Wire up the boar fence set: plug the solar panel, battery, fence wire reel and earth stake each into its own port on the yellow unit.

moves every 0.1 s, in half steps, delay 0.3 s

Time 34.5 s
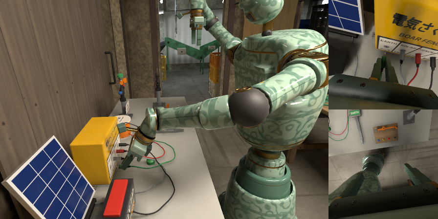C522 R545525524500600500491500600110e576497583 L463617394443582499499500600013e551547356

L492500500
L482500501
L478498501
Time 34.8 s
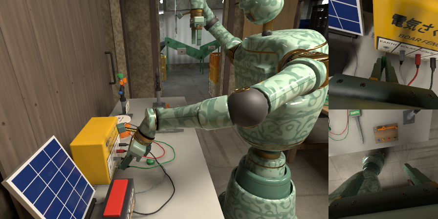C522 R545525524500600500491500600110e576497583 L463617394443582499499500600013e550548356

L480498501
L480498501
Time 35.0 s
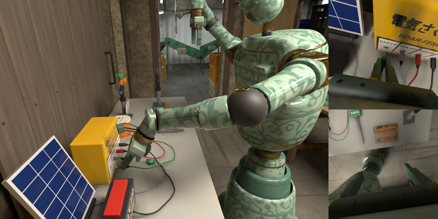C522 R545525524500600500491500600110e576497583 L462617394443582499499500600013e550548357

L478498501
L472498501
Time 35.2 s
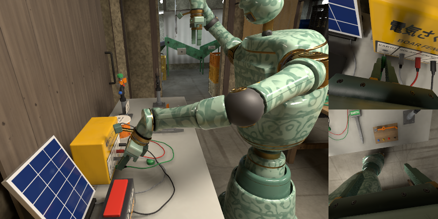C522 R545525524500600500491500600110e576497583 L459617394443582499499500600013e549548359

L470498499
L476498499
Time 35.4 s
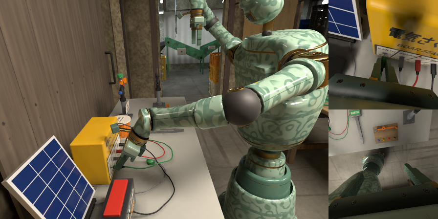C522 R545524524500600500491500600110e576497583 L458617394443582499499500600013e548549360

hold
hold
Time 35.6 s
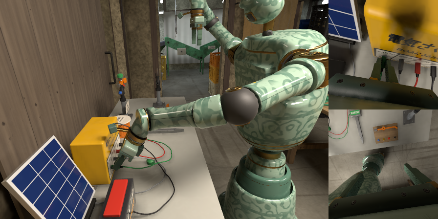C522 R545524524500600500491500600110e576497583 L456617394444583499499500600013e547549362

L490500500
L498500500
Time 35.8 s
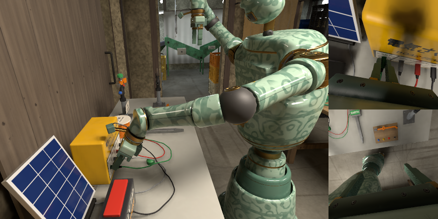C522 R546524524500600500491500600110e576497583 L455617394445583499499500600013e546549364

L502500500e504494492
L504500502
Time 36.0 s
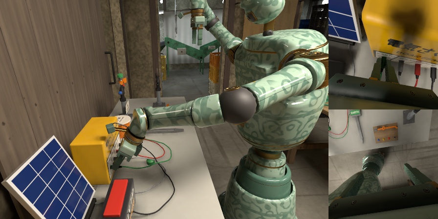C522 R546524524500600500491500600110e576497583 L455617394445583499499500600013e546549363

L504500502
hold
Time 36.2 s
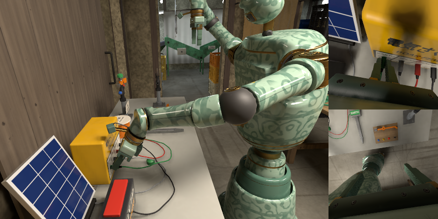C522 R545525524500600500491500600110e576497583 L455617394444583499498501600013e547549362

hold
hold
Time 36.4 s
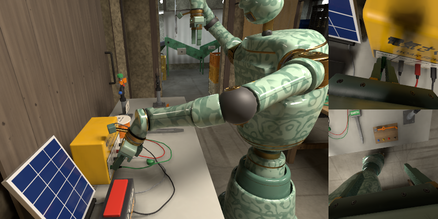C522 R545524524500600500491500600110e576497583 L455617394443582499499500600013e547548362

L502500502500500500521
hold
hold
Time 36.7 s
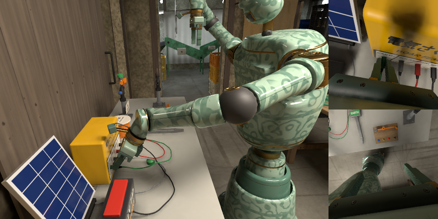C522 R545525524500600500491500600110e576497583 L455617394442582499498500600013e547548362

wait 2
L502498500
L502496500
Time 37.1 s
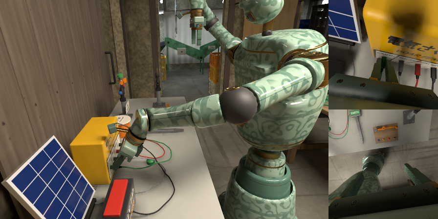C522 R545525524500600500491500600110e576497583 L455617394442582499498501600013e547548362

L512482499
L524468499
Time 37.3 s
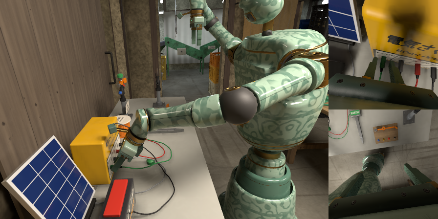C522 R545525524500600500491500600110e576497583 L456617395442582499498500600034e547548362

L540454500
L552446500
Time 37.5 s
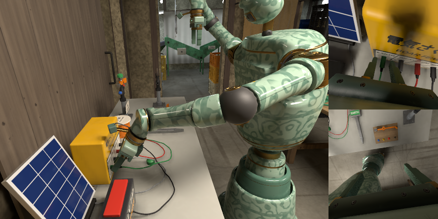C522 R545525524500600500491500600110e576497583 L456617395443582499498500600034e547548362

L568444501
L580442501
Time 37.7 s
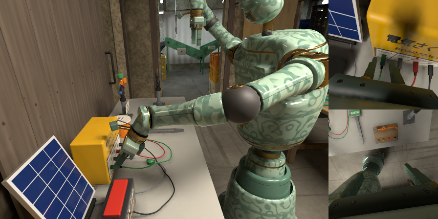C522 R545525524500600500491500600110e576497583 L458614395442582499498500600034e548546359

L580444501e540460454
L574450501
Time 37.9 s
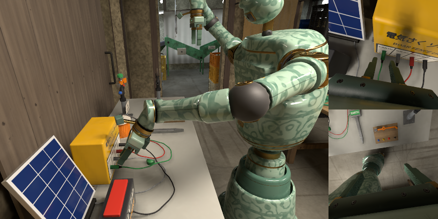C522 R545525524500600500491500600110e576497583 L463608395442582499498501600034e551543354

L556464502
L536476500
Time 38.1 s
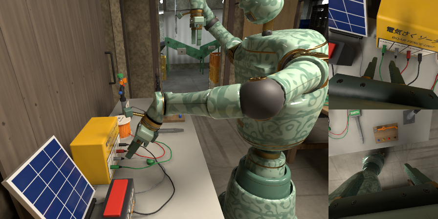C522 R545525524500600500491500600110e576497583 L472602395442581499498501600034e556539349

L516488499
L506496500
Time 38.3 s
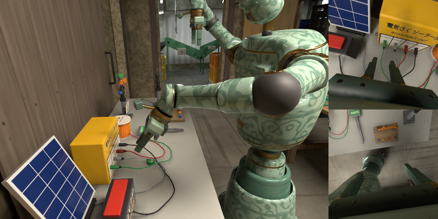C522 R545525524500600500491500600110e576497583 L480596395442581499498500600034e560535344

hold
hold
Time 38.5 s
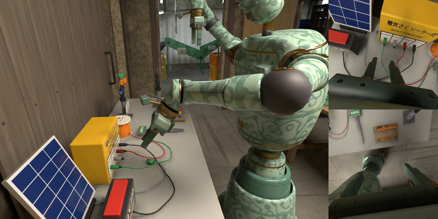C522 R545525524500600500491500600110e576497583 L484594395442581499498500600034e562534342

hold
hold
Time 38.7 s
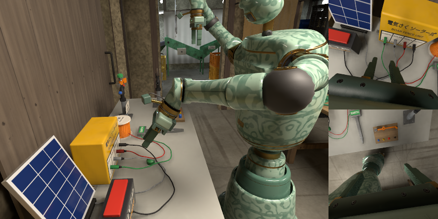C522 R545525524500600500491500600110e576497583 L484593395442582499498500600034e562534342

hold
hold
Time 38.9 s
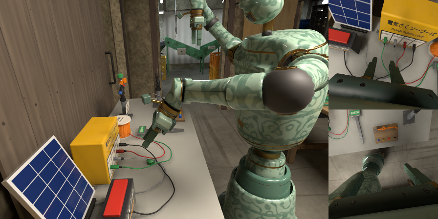C522 R545525524500600500491500600110e576497583 L484593395442582499498500600034e562534342

hold
hold
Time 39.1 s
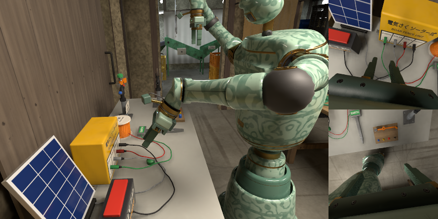C522 R545525524500600500491500600110e576497583 L484593395442582499498500600034e562534342

hold
hold
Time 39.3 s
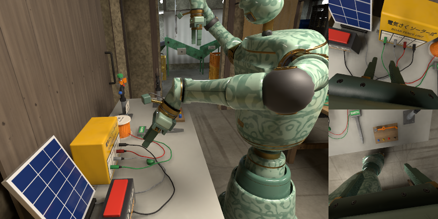C522 R545525524500600500491500600110e576497583 L484593395442582499498500600034e562534342

done
